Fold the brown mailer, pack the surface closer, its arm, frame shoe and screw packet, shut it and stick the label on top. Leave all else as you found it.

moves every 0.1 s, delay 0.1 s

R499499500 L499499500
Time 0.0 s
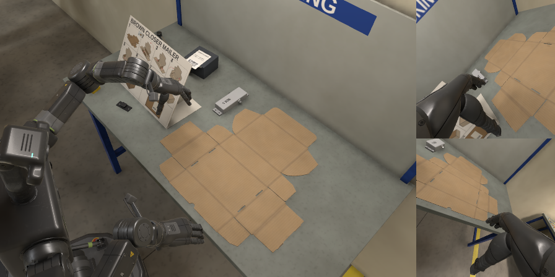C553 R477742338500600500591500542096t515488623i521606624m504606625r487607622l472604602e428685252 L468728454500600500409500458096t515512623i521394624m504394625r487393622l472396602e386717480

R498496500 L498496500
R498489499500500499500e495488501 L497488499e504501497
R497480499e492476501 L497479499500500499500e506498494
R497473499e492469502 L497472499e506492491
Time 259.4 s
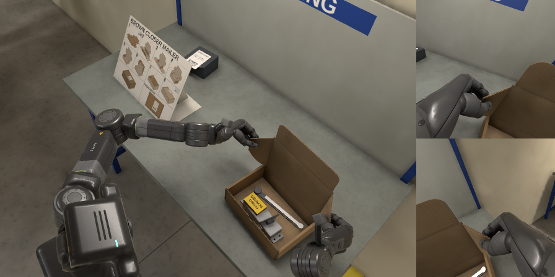C553 R583729348506561579600500492000t515539624i521554626m504552624r488549622l472549610e554729239 L538729413576561479473501404000t515461624i521447624m504448625r488449621l472451609e422720423

R483500506500516500500 L502500481499484500500
R483499509500515500500 L505500481499484500500
R484499513499514500500 L509500480500485501500
R483499516499514500500t500512495m501498499r500500499 L511500479500486501500
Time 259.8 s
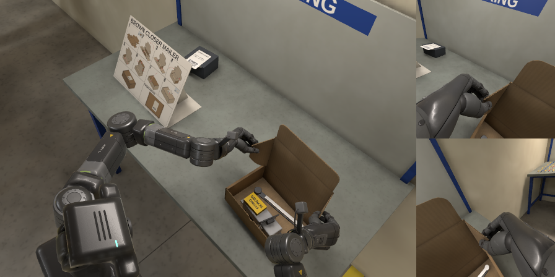C553 R578729351525561575595500469000t517540624i521556627m504552624r488547621l472549610e554731252 L539729407579561497496500400000t516461624i521446625m504449625r488451620l472451609e434721421

R482501516500513500500t499511496 L510501480500487500500
R480505509502507497500 L502505482502492497500t500487495i500506498r500499500
R479509500505501494500t496509497 L493510483505498493500
R479513495506497492500e497513488 L488513484506501492500e491512500
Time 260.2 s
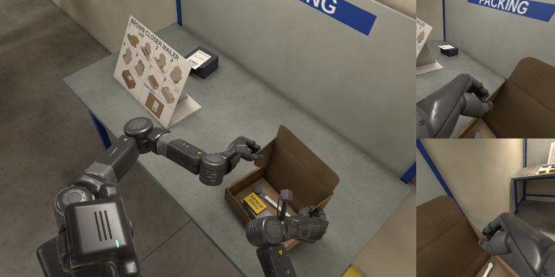C553 R574730352539557572589496455002t518540624i521560628m504555625r488547620l472549610e553734260 L539730402582557511511504401001t517461624i521444625m504448626r488450620l472451609e443724417

R479515494506497491500e496513485 L487515485506502491500t498488496m500508497e489512501
R478521493507497489500e493518482 L485520485507502489500
R477526492509496488500e491523480 L484525484508503488500e483529496
R480526493508496490500e491521481 L487525486507503489500e483535493
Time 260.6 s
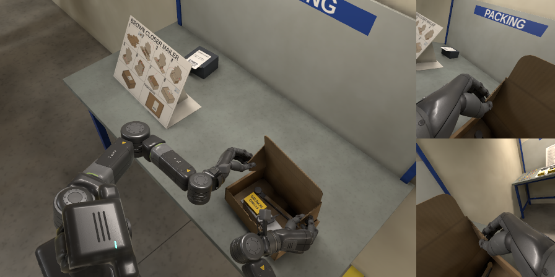C553 R567735347547541578588486454002t516540624i521560628m504555625r488548620l472549610e550740253 L532736397590541517512514402001t516461624i521443625m504447626r488450620l472451609e437731417

R486522497505496493500 L492521491505502492500e486533491
R490519500503497494500e490517490 L495518494504502494500e487528491
R491519500503497495500e486523490 L496518494504502495500e487526490
R492520500503497495500e484525489 L496518495504502495500e486526489
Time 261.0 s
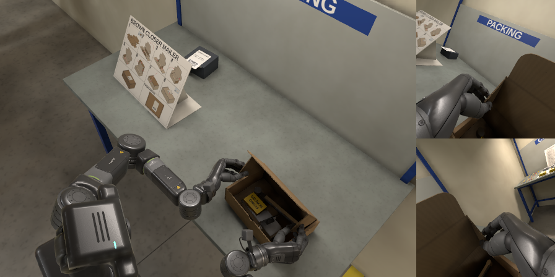C553 R562741345550529581586480454003t515539624i522560628m504555625r488548620l472549610e546748248 L528742394594529519513520403001t515461624i521443626m504447627r488450620l472451609e431743414

R493519500503497495500e484523489 L497517495504502495500m501509495r500499500e486524489
R495514502501498497500e489515493 L499512496e491515493
L501506498
L503502499500501501500
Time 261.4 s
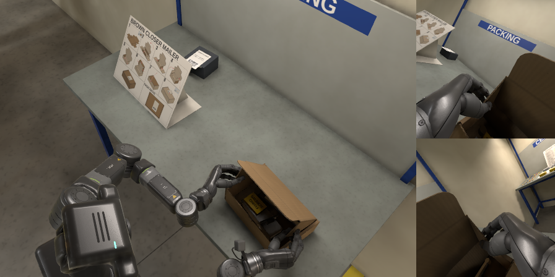C553 R561745343552522582585477452003t515539624i522560628m504555625r488548620l472549610e542754245 L526746393595523520514523404001t515461624i522443626m504447627r488449620l472451609e427750411

hold
hold
Rt500507498i499486496r500501500
Rt500502499i500495499m500499499r500501500
Rt500499500i500501500m500501500
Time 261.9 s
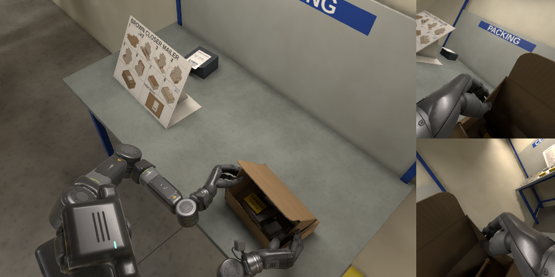C553 R561745343552522582585477453004t515539624i522561628m504555625r488548620l472549610e542754245 L526746393595522520515523404001t515461624i522443626m504447626r488449620l472451609e427750410

Rt500499500m500502500r500501500l500502500
Rt499499500i499501499m500502500r500502500l500503500
Rt499498500i499500499m500502500r500503500l500504500 Lt500489496i499510497m501510494r500499500
Rt499494500i499503499m500506500r500508500l500506500
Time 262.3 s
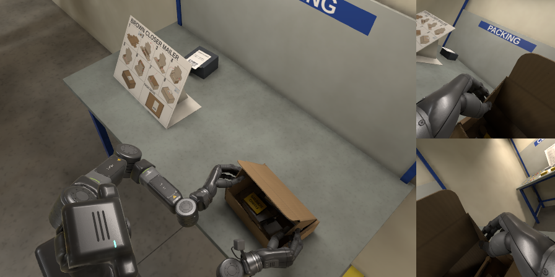C553 R560746344551523583586478454010t515537625i521565628m504558625r488550620l472552609e542754245 L526746394595522520515523404001t515461624i521443626m504447626r488449620l472451609e427750410

R501501501499499500500t500489500i499507497m500512500r500513501l500517500
Rt500485500i500512496m500515500r500518501l500521500
Rt500483500i500516495m500516500r500520501l499520500
R500500500t500482500i500519496m500517500r500520501l499519500
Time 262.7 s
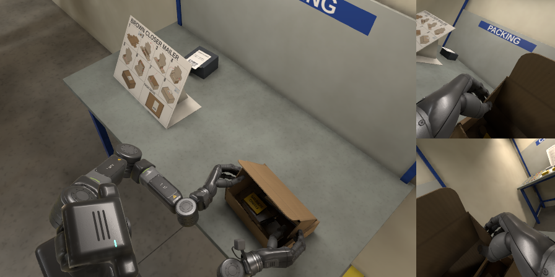C553 R560746345550524583586477455038t515522625i521577624m504573625r488569621l472572610e542754245 L526746394595522520515523404001t516461624i521443626m505447626r488448620l472451609e427750411

Ri500510501m500511500l501512500
Ri500502503r500510500
Ri500496503l501504499
hold
